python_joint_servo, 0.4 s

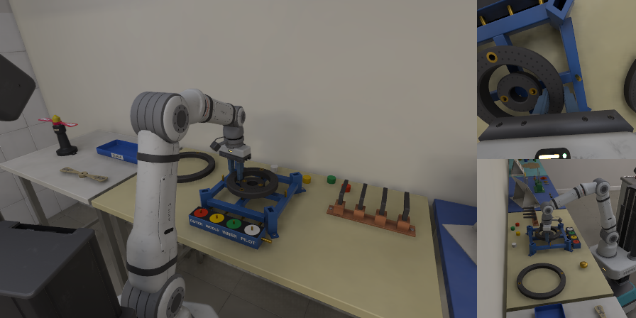R joints 12 13 99 -1 68 18, 533 -105 78, 0 -1 -100, 49 87 -1, 26. Torso joints 234. Base. Camera -313 -282 560, 88 17 -43, 17 -98 -4
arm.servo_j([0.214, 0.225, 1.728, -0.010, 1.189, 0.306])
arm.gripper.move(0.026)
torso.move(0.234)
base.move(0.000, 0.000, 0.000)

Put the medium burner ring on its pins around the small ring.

arm.servo_j([0.202, 0.233, 1.736, -0.041, 1.184, 0.332])
arm.gripper.move(0.013)
